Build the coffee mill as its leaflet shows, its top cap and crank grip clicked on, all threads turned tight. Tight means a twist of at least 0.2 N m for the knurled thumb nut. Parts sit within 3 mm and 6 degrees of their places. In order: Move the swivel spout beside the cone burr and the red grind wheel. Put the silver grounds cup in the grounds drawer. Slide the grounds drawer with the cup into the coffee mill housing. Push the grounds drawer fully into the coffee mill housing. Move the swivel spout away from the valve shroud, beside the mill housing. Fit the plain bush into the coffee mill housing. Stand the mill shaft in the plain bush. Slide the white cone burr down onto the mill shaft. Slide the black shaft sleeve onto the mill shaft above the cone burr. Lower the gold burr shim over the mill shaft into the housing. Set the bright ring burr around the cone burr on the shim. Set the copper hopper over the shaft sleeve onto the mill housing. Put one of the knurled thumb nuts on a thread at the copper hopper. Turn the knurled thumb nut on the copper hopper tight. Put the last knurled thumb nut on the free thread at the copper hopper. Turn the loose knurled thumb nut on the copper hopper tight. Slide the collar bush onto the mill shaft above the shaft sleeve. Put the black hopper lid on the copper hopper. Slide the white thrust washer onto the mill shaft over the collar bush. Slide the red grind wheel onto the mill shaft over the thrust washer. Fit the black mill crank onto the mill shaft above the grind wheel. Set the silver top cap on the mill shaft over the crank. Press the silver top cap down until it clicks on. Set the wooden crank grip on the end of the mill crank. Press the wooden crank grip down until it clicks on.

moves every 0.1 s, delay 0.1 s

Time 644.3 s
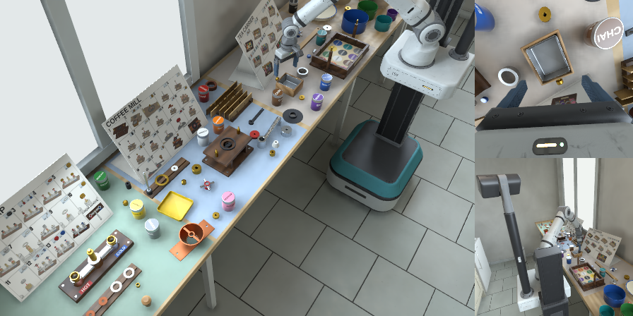C552 R558829642500600500423500436104e630712646

R497502503500482500500
R497505503500483500500
R497509502500488500500
R498511501500493501500
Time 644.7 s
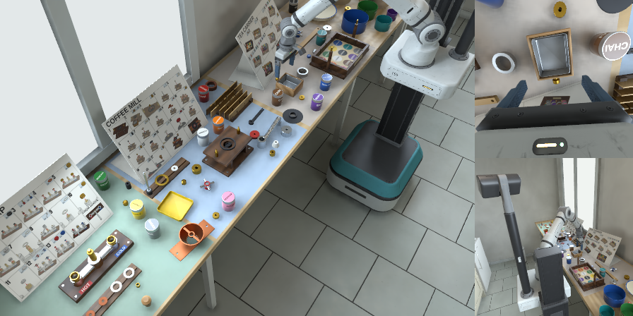C552 R557830643500600500439500421104e629713646

R500508500
R500503500500499500500
R500499500
hold
